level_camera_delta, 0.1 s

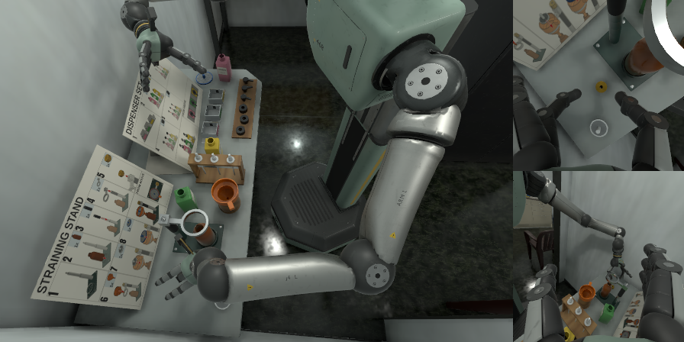R -234 498 543, 54 11 -84, -77 -33 -54, 126, tips 0 -75 145, 23 74 147, 0 74 147, -23 74 147. L -223 830 141, -38 91 17, 73 19 66, 51, tips 0 35 145, 23 -102 129, 0 -34 147, -23 -103 129. Base. Camera 1794, -5 88 47, 100 6 0

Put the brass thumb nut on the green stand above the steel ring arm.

L502517496510477494501t500500500i500499500m500500500r500500500 B500500500
